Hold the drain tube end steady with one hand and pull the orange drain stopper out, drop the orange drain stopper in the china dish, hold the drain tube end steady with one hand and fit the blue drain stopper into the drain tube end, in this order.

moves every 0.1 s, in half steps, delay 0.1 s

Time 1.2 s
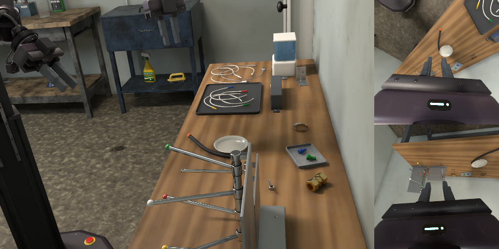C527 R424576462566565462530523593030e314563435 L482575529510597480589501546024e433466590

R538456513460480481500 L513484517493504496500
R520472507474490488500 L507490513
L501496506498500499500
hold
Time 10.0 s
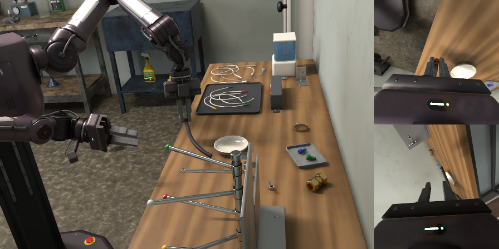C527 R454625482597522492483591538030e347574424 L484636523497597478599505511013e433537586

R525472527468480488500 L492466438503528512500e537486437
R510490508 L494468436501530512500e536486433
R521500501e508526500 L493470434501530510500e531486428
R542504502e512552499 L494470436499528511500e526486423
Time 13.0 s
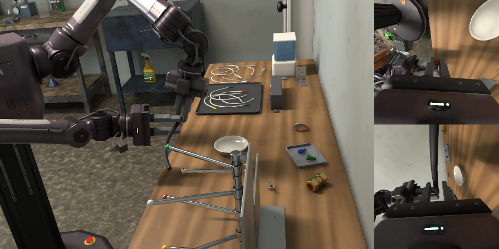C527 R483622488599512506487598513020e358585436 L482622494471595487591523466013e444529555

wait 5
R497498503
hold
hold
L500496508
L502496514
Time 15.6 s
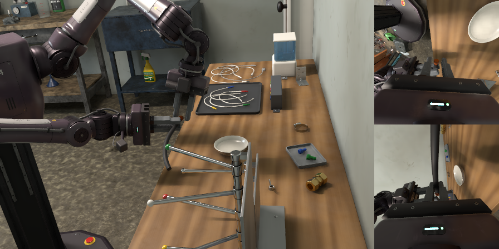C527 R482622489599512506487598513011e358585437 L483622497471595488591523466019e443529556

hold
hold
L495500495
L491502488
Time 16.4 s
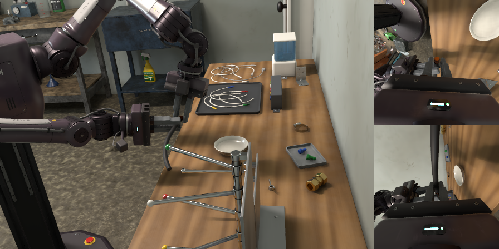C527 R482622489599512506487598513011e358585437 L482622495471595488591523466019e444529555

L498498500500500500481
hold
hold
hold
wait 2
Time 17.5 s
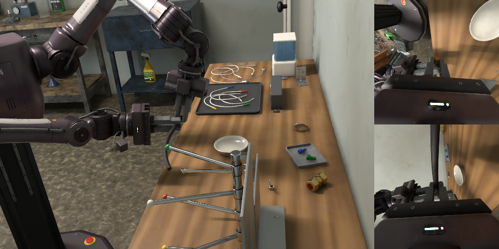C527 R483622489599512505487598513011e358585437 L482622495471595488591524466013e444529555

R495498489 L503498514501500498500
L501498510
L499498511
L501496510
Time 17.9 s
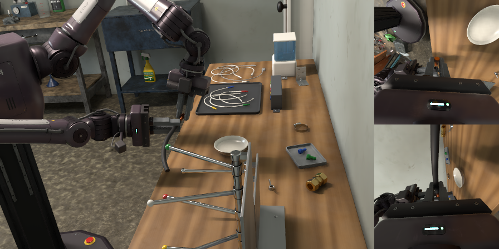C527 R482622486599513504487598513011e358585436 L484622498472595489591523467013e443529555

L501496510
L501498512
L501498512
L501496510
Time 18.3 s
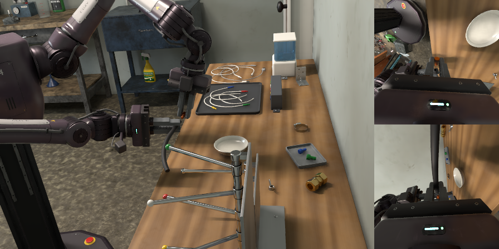C527 R482622486599513504487598513011e358585436 L484622500472595489591523467013e443529556

hold
L497498503
hold
hold
L521504519500478492500
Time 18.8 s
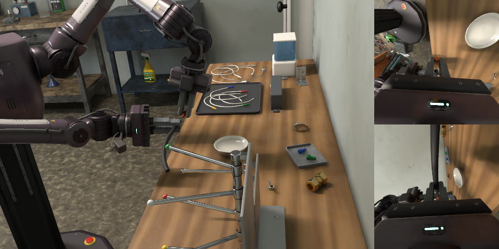C527 R482622487599513504487598513011e358585436 L485622501472595489591523467013e443529557

L548514535500456484500
L563526527495442479500
L570534507492436475500
L573538496488434476500e519554543
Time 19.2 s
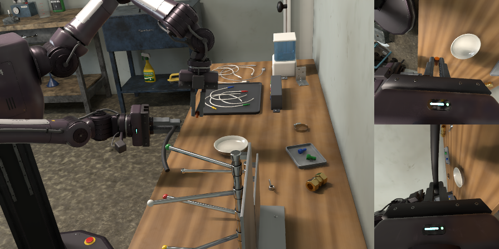C527 R482622487599513504487598512011e358585436 L496626506489597479599511499013e444534566

L574538491484432479500
L570540490479432481500
L564546494475434482500
L547558496471436483500e506560540
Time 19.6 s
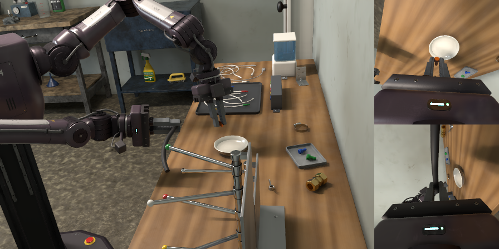C527 R482622486599513504487598513011e357585436 L512636504516593468588501548013e447547577

L524560496471442485500
L505536497481464488500
L498510499493486496500
hold
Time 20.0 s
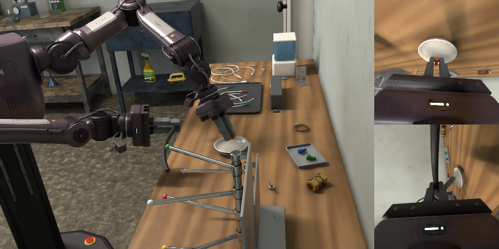C527 R482622487599513504487598513011e357585436 L517646504536585462567504574013e448556583

L498498500
L498502500
L498520500
L497534503500500498514
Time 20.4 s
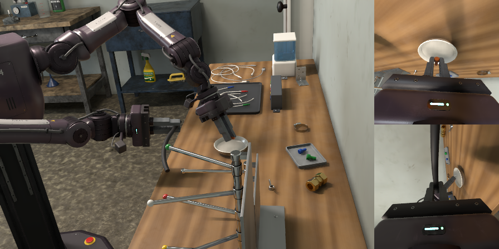C527 R482622487599513504487598513011e357585436 L518647504536585462567504574013e448556583

L496526501500500498507
hold
R496496501
hold
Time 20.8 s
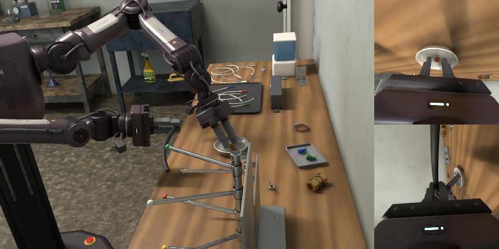C527 R482622487599513504487598513011e357585436 L518652504537585462567504574027e449559583

hold
hold
hold
L499454502499496502500
L502416501499492502500
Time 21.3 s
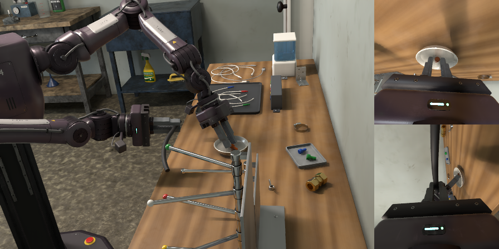C527 R482622487599513504487598513011e357585436 L517651504536585463566505575020e449559583

L508430498500488502500
L513468493501486504500e516526492
L518490491501486504500e523546492
L521490493501486504500e523552492
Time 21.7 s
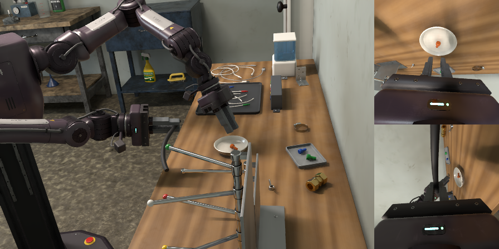C527 R482622486599513504487598513011e357585436 L520639503538586466559506581020e448557583

L517488494500486502500e522554490
L517486494500484502500e524568488
L520482491500484500500e531616477
L518488497500484502500e527660460
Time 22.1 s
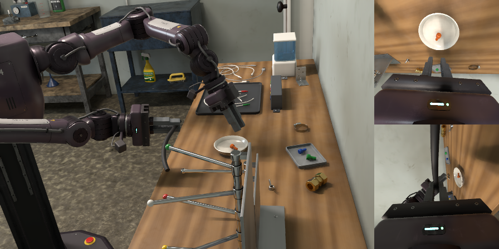C527 R482622487599513504487598513011e357585436 L525636501540587470549507587020e453568581

L519502501501482506500e521632447
L524506496501480506500
L529498486500478502500
L531498484500478502500e519516439
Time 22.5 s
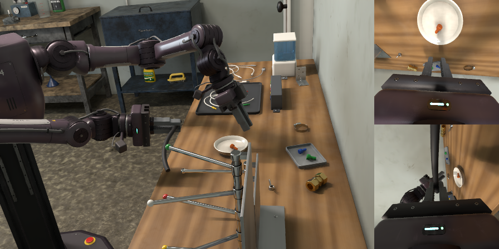C527 R482622487599513504487598513011e358585436 L531636499540588476536509593020e458593572

L533500483500476502500e519500444
L549498481500468502500e520496427
L570500474499454502500
L582498466498448500500
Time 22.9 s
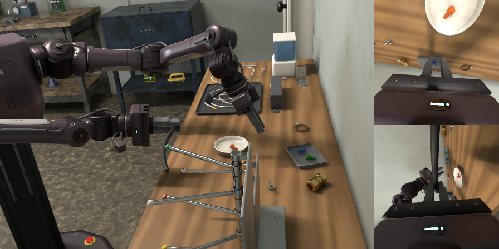C527 R482622487599513504487598512011e357585436 L542637495542589485515509599020e462595558

L582500466500448498500
L575504470499446496500e499470383
L557530479499444494500e492486403
L536560489498446492500e483492418
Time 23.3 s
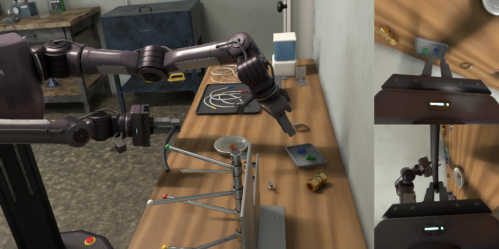C527 R482622486599513504487598513011e357585436 L559638487545589502474511596020e464589532

L520546499500464492500
hold
hold
hold
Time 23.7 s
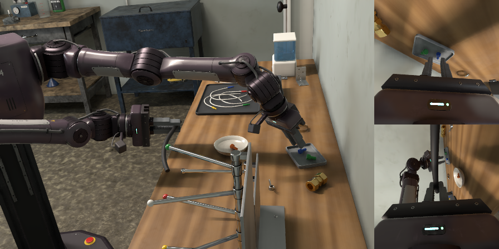C527 R482622486599513504487598513011e357585436 L564646486546588512455512589020e462587520

hold
hold
L490498502
hold
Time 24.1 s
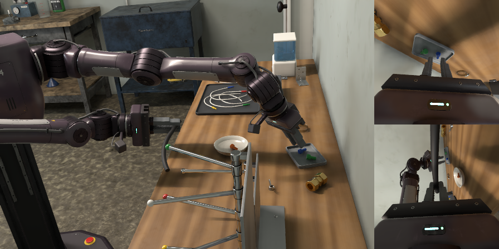C527 R482622487599513504487598513011e357585436 L564646486546588512455512589020e462588520

L491498504
hold
hold
hold
L497510505506498499500
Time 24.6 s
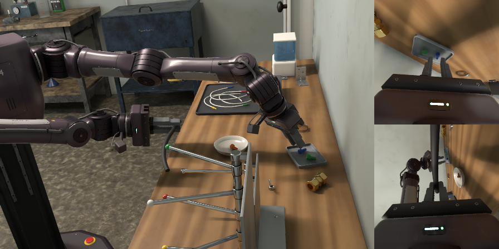C527 R482622487599513504487598513011e357585436 L563646487546588512455512589020e462588521

L501522506512498497500e491508473
L501520504e491512480
L500514506e493508487
L500510506e495502487
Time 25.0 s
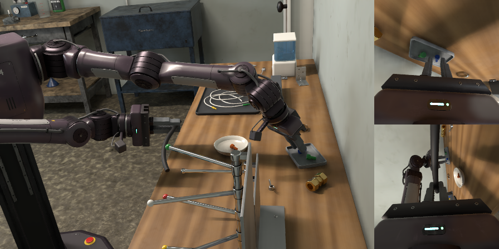C527 R482622486599513504487598513011e357585436 L565651487547587517455508589020e461590518

L500508506e495502487
L495504505e496502491
L492500502502500500500e496506491
Le499504494
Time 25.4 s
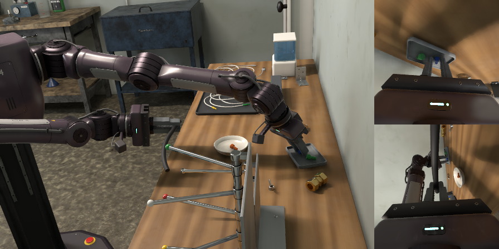C527 R482622487599513504487598513011e358585436 L566653488547587517455508589020e460590516

hold
hold
L493496506
L493494506
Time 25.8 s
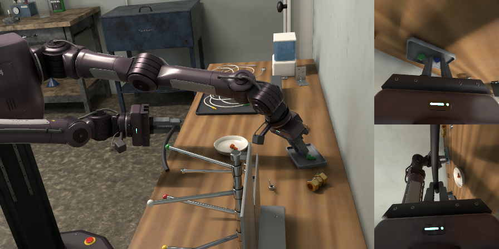C527 R482622487599513504487598513011e357585436 L566653488547586517455507589020e460590516

L493496504e498512500
L493496504
hold
hold
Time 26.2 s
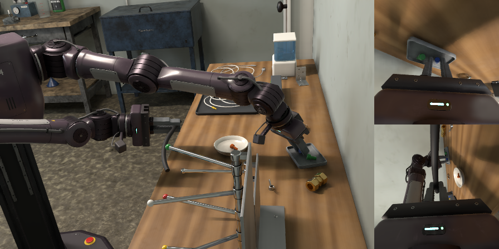C527 R482622487599513504487598513011e358585436 L567653488547587517455507589020e460591516

L491496504500500498480
hold
hold
hold
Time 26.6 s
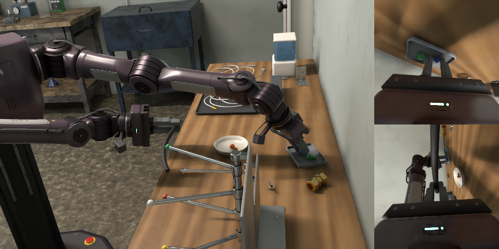C527 R482622487599513504487598513011e358585436 L567653488548586517455507589020e460593518

hold
hold
hold
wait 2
L490482501e499478488
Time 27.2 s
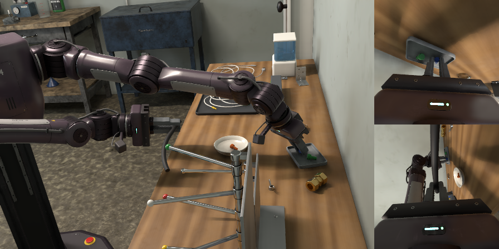C527 R482622487599513504487598513011e358585436 L567653488548586517455507589013e460592518

L487466499498502500500e500470494
L480452503496512501500e508478523
L473452507497522503500e514498546
L468454512498526507500e512506548
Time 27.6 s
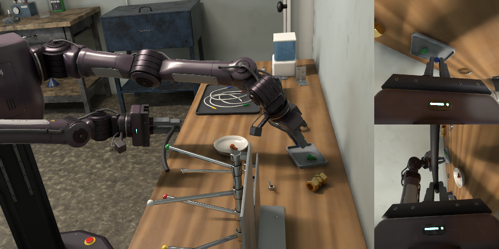C527 R482622486599513504487598513011e357585436 L565646488548586513460508591013e461588519

L465450509495534505500e512504553
L453440508493550504500e510508570
L435438513493564504500
L422450518490566501500
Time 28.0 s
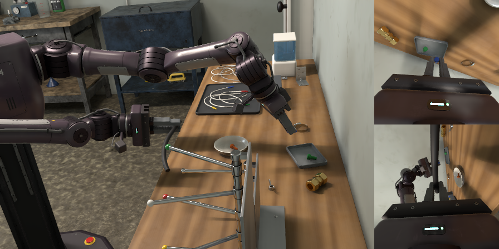C527 R482622486599513504487598513011e358585436 L557635489547588495491511599013e464591534

L416464520489566497500e489516618
L414472520489566490500e480488637
L414474520489564488500e466450647
L419476515490556486500e454408636
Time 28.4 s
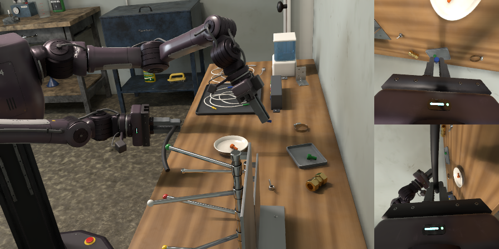C527 R482622487599513504487598513011e357585436 L540628493542584467539516591013e462593561

L426478509490550484500e447380607
L424484509491552490500e446386572
L419488515499560504500e466432536
L418490517507566513500
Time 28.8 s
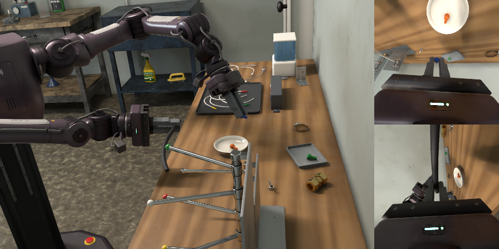C527 R482622486599513504487598513011e357585436 L524624497532579448571516568013e450569586

L420490519506568515500
L419490521504568515500
L417488521500568515500e511478477
L413488522494568516500e507456471
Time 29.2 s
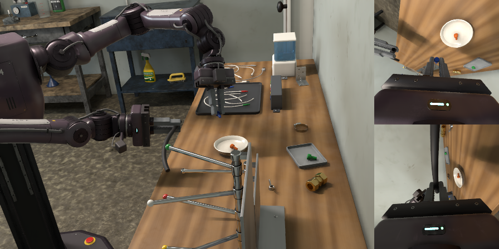C527 R482622487599513504487598513011e358585436 L507623501495583445593524527013e449565586

L412486520490568517500e507446463
L419486513487564516500
L428490492486550512500
L442492476488534509500
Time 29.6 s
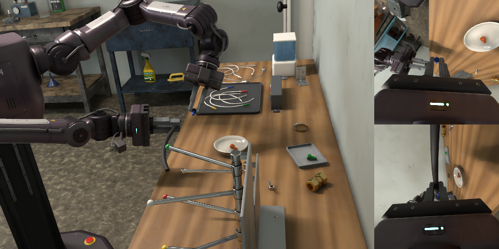C527 R482622487599513504487598513011e357585436 L490621504460577450592535481013e450555579

L463496476493518506500
L484498486
L494498493
hold
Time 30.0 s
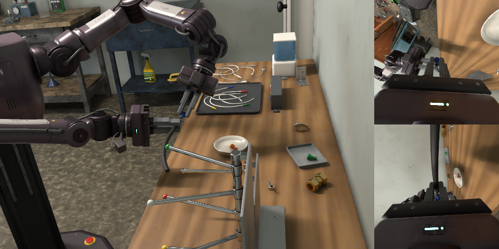C527 R482622487599513504487598513011e357585436 L484621500451573452587538469013e451552575

hold
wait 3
L498498500
hold
hold
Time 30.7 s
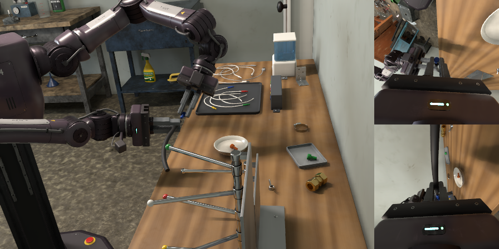C527 R482622487599513504487598513011e357585436 L484621499451573452587538469013e451552575

L492500492
L487500483
L491500488
hold
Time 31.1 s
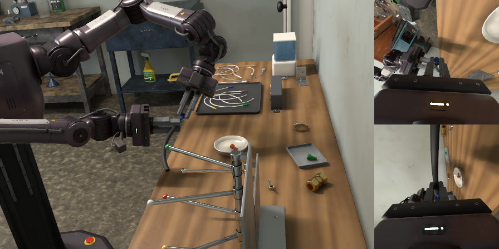C527 R482622487599513504487598513011e357585436 L483621497451573452587538469013e452553575

L496498501
hold
hold
L495498497
L494498491
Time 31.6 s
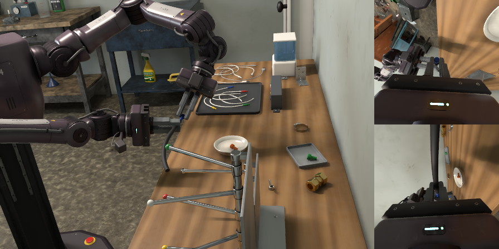C527 R482622487599513504487598513011e357585436 L483621497452573452587538469013e452553575

L491500490
L492500492
L493498496
hold
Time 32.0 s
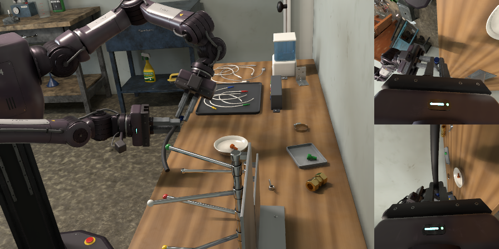C527 R482622487599513504487598513011e357585436 L483621495452573452587537469013e452554575

hold
L496498501
hold
R499498502 L495498495
R497498505 L492498492
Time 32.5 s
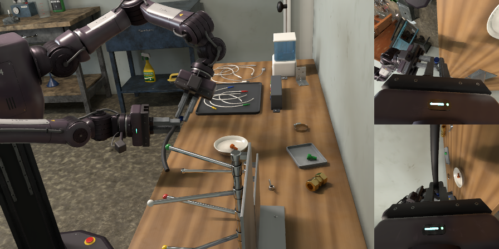C527 R482622487599513504487598512011e357585436 L483621494452573452587538469013e452554575

R498498509502498500500 L489498490
R499498511 L489498488498500500500
R499496513 L489498488496500501500
R499496519500496498500 L486498487
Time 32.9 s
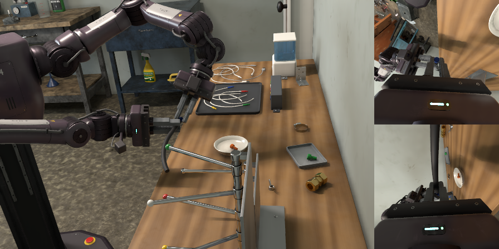C527 R482622486599513503487598513011e357585436 L482621493452574452588537469013e453554574

L486496487496502501500
L486498485
L488498486
L488498486
